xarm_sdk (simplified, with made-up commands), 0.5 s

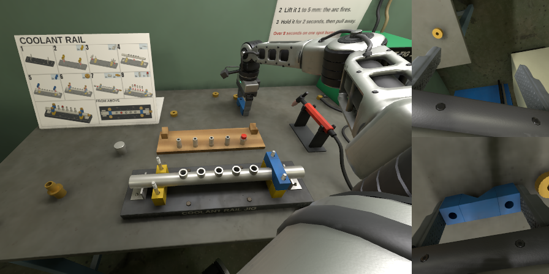R 511 -498 15, 0 0 -100, 89 -45 0, 88. L 362 332 216, 8 5 -99, -56 83 0, 99. Base. Head -34 44. Camera 108 -46 401, 60 -40 -69, -56 -83 0
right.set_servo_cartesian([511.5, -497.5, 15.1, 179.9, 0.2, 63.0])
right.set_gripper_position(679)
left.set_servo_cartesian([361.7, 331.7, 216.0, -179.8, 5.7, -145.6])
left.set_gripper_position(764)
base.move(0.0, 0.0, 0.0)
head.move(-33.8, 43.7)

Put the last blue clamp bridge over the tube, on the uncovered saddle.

right.set_servo_cartesian([488.7, -441.9, 59.1, 179.9, 0.2, 63.0])
right.set_gripper_position(601)
